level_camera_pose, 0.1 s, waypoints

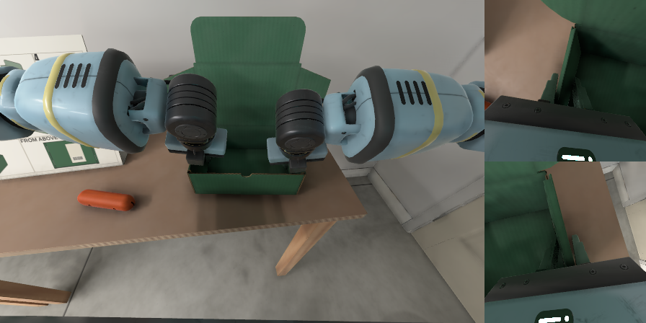R 132 348 302, 23 89 38, 97 -22 -6, 27. L -106 329 309, -17 90 40, 98 17 2, 28. Base. Camera 372, 0 75 66, 100 0 0
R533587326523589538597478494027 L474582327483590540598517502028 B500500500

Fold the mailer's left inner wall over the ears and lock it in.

R533588326522589540597478494025 L472583328479590540598521503022 B500500501
